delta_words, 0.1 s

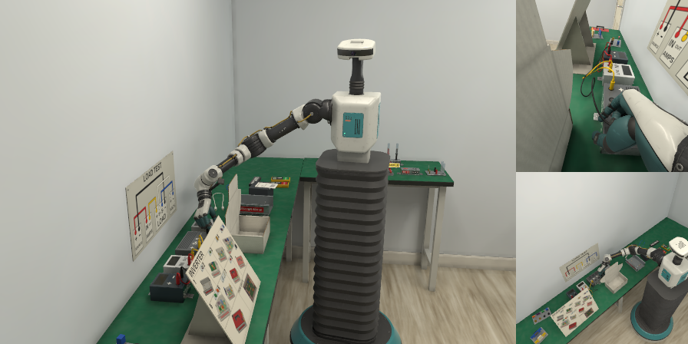R -196 834 1871, 44 87 -21, -42 -1 -91, 9, tips 15 29 124, 15 64 126, 7 43 73, -10 40 65, -21 39 59. Base. Camera 920, 0 30 96, 100 1 0

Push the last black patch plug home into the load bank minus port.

R right 2 down 14 away 2 tipright 1 open 1t500500499i499500500m499501503r500500502l500500500 B500500500
